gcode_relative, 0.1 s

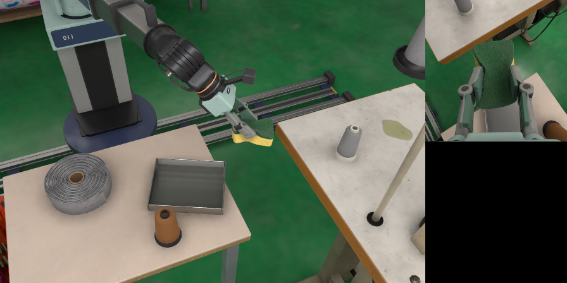R 850 279 240, 33 57 -75, 86 -50 0, 37. Camera 1440 -46 941, -61 24 -75, 36 93 0

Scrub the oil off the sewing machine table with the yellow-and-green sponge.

G91 G1 X-3.0 Y23.4 Z-1.2 A0.0 B0.0 C0.0 S35.3
